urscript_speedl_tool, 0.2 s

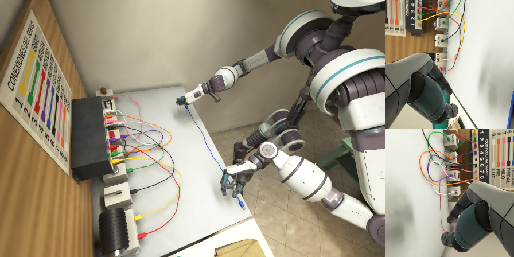R 31 739 838, -59 67 46, -65 -6 -76, 11, tips 22 36 153, 24 80 155, 8 54 93. L 283 770 283, -12 67 -74, 99 5 -11, 11, tips 22 -36 153, 23 -80 155, 9 -54 93. Base. Camera 869, 11 76 64, 99 -14 0

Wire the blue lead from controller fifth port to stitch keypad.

speedl(in_tool([0.048, -0.166, 0.057, 0.43, -0.05, 0.38]), a=5) # right
rq_move(232) # right
set_thumb([0.000, 0.000, 0.000]) # right
set_index([0.000, 0.000, 0.000]) # right
set_middle([0.000, 0.000, 0.000]) # right
speedl(in_tool([0.013, 0.152, 0.008, -0.55, -0.03, -0.45]), a=5) # left
rq_move(230) # left
set_thumb([0.000, 0.000, 0.000]) # left
set_index([0.000, 0.000, 0.000]) # left
set_middle([0.000, 0.000, 0.000]) # left
set_base([0.000, 0.000, 0.00])
